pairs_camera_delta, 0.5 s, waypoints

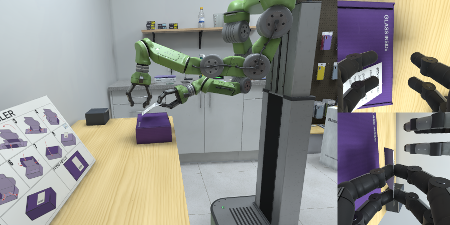R -42 -49 1141, -91 38 -13, -34 -90 -27, 0, tips 18 -5 146, 18 6 146, -18 5 146, -18 -6 145. L -142 -42 1071, -14 96 25, -99 -11 -12, 40, tips 18 28 147, 18 -28 147, -18 -27 146, -18 28 146. Base. Camera 404, -4 -96 -26

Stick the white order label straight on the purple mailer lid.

R: position x=+2 y=+25 z=+8 rotation rx=+1.4 ry=+0.4 rz=-3.5 thumb thumb_x=+0 thumb_y=+15 thumb_z=-8 index index_x=+0 index_y=-23 index_z=-13 middle middle_x=+0 middle_y=-24 middle_z=-14 ring ring_x=+0 ring_y=+20 ring_z=-11 | L: position x=+0 y=+12 z=+36 grip=+1 thumb thumb_x=+0 thumb_y=+0 thumb_z=+0 index index_x=+0 index_y=+0 index_z=+0 middle middle_x=+0 middle_y=+0 middle_z=+0 ring ring_x=+0 ring_y=+0 ring_z=+0 | base forward=+0 left=+0 turn_left=+0.0
